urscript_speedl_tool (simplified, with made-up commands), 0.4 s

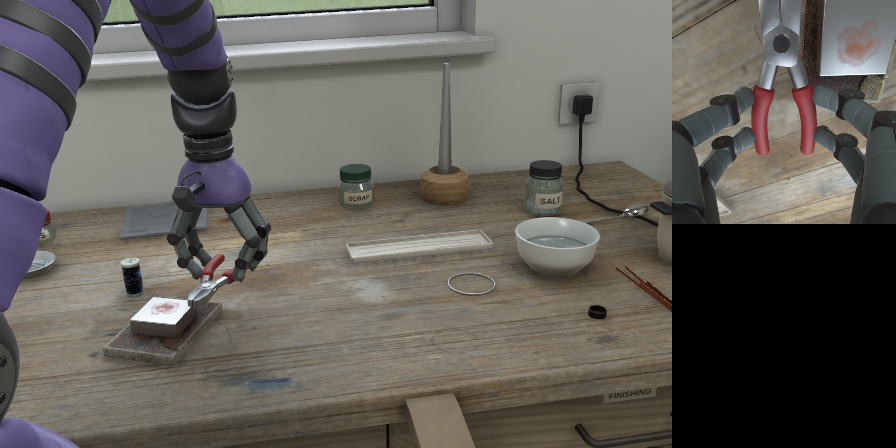R -166 395 844, 0 100 0, -97 0 25, 42, tips 18 -29 146, 18 29 146, -18 32 146, -18 -32 146. Camera 474, -2 38 93, 100 4 0

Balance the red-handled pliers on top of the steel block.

speedl(in_tool([0.070, 0.145, 0.039, 0.00, 0.00, 0.00]), a=5)
rq_move(201)
set_thumb([0.000, 0.000, 0.000])
set_index([0.000, 0.000, 0.000])
set_middle([0.000, 0.000, 0.000])
set_ring([0.000, 0.000, 0.000])
